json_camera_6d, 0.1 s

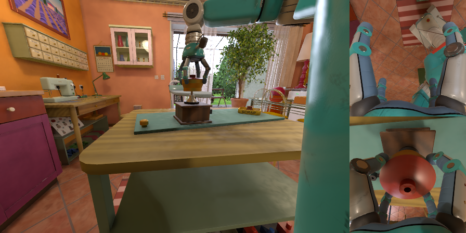R 68 -137 454, 1 97 24, -84 -13 54, 78, tips 0 -47 123, 46 0 123, 0 44 123, -45 0 123. L -294 -294 12, 0 97 24, 71 -17 68, 126, tips 0 73 123, 73 0 123, 0 -73 123, -73 0 123. Base. Head -45 14. Camera 924, 0 -97 -24
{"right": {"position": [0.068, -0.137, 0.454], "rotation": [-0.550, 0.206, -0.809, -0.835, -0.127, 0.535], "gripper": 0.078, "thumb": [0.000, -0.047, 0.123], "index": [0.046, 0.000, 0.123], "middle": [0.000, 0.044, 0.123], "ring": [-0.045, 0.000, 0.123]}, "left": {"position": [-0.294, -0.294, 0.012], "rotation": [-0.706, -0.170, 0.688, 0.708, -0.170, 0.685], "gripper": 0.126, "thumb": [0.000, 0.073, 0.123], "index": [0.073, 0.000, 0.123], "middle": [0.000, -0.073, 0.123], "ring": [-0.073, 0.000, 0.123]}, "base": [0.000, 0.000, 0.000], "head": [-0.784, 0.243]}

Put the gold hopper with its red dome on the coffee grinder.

{"right": {"position": [0.069, -0.133, 0.455], "rotation": [-0.550, 0.207, -0.809, -0.835, -0.127, 0.535], "gripper": 0.063, "thumb": [0.000, -0.031, 0.120], "index": [0.020, -0.003, 0.118], "middle": [0.000, 0.020, 0.118], "ring": [-0.019, -0.003, 0.118]}, "left": {"position": [-0.294, -0.294, 0.011], "rotation": [-0.706, -0.171, 0.688, 0.708, -0.170, 0.685], "gripper": 0.126, "thumb": [0.000, 0.073, 0.123], "index": [0.073, 0.000, 0.123], "middle": [0.000, -0.073, 0.123], "ring": [-0.073, 0.000, 0.123]}, "base": [0.000, 0.000, 0.000], "head": [-0.783, 0.243]}
